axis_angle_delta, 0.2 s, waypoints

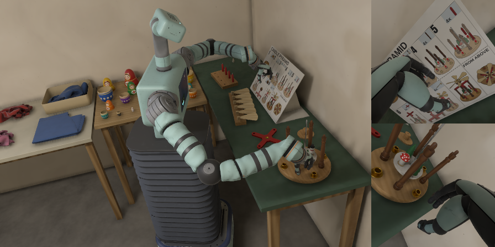R 574 -272 942, -1 0 -100, 72 70 0, 35, tips 12 15 104, 18 63 106, 4 63 105. L 453 352 1008, 0 0 -100, -87 -50 0, 31, tips 13 -10 105, 13 -72 106, 6 -36 63. Base. Camera 417 -1263 1897, -22 79 -57, 97 16 -16

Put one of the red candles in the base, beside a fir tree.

right position: 0.0 0.0 0.0; rotation: -0.98 -0.14 -0.12 0.1; gripper: 3.5; thumb: 0.0 0.0 0.0; index: 0.0 0.0 0.0; middle: 0.0 0.0 0.0
left position: -2.8 4.8 -0.8; rotation: 0.43 -0.11 -0.90 0.6; gripper: 2.3; thumb: 0.0 -0.4 0.0; index: 0.0 1.0 0.0; middle: 0.0 0.0 0.0
base: 0.0 0.0 0.0
